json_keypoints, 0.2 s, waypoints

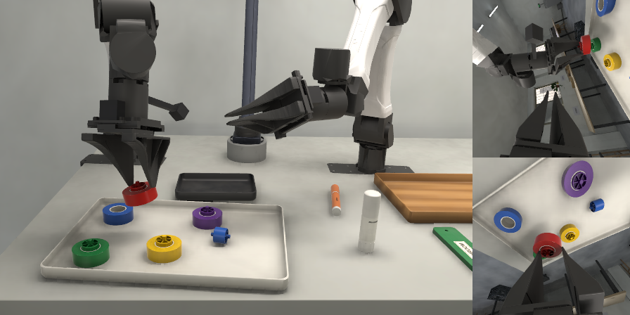R 445 -148 902, 30 1 -95, 26 96 9, 37. L 386 -11 990, 62 -78 5, 43 29 -85, 10. Camera 1082 34 1152, -95 -5 -31, -6 100 2
{"right": {"points": [408.1, -148.7, 1016.1, 437.0, -175.4, 899.2, 452.1, -120.5, 904.4]}, "left": {"points": [311.9, 82.8, 984.2, 392.8, -6.8, 976.8, 379.7, -15.7, 1002.8]}}

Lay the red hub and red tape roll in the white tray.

{"right": {"points": [411.2, -142.8, 979.2, 443.9, -185.0, 868.2, 456.2, -130.8, 865.2]}, "left": {"points": [311.9, 82.9, 984.2, 392.8, -6.7, 976.8, 379.7, -15.6, 1002.8]}}
